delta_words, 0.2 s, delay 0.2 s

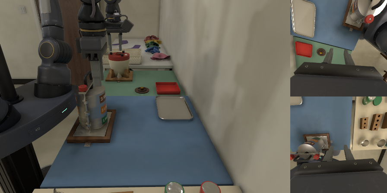R -129 193 489, 0 100 0, 6 0 -100, 34. L -140 193 896, 0 100 0, -98 0 -21, 35. Base. Camera 502, 1 45 89, 100 -1 0

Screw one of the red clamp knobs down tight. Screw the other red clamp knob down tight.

R right 12 up 3 near 16 cw 2 L right 10 up 2 away 17 ccw 11 B500500500
